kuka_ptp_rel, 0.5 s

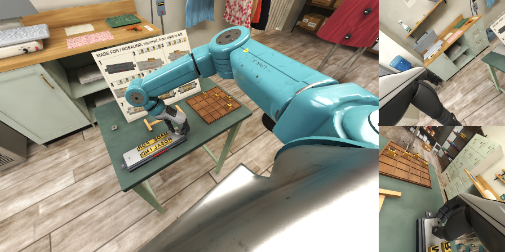R joints 94 26 -112 87 100 -103 -165, 425 -223 44, 0 0 -100, -71 -71 0, 19, tips 15 29 124, 24 64 126, 6 63 126. L joints 104 56 -51 94 75 -105 30, 503 352 420, 0 0 -100, -100 0 0, 96, tips 15 12 123, 21 -106 124, 4 -106 125. Torso joints 330. Base. Head -38 52. Camera 119 -46 519, 49 -38 -79, -61 -79 0

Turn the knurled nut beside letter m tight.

R: PTP_REL {A1 -3.28, A2 4.50, A3 4.97, A4 -8.91, A5 13.62, A6 4.30, A7 23.54}
R: GRIP(3.4)
R: SET_thumb({thumb_x 0.2, thumb_y 3.3, thumb_z -0.7})
R: SET_index({index_x -0.5, index_y -1.4, index_z -0.3})
R: SET_middle({middle_x 0.1, middle_y -2.1, middle_z -1.1})
L: PTP_REL {A1 -0.03, A2 0.05, A3 0.02, A4 0.09, A5 0.03, A6 0.00, A7 0.04}
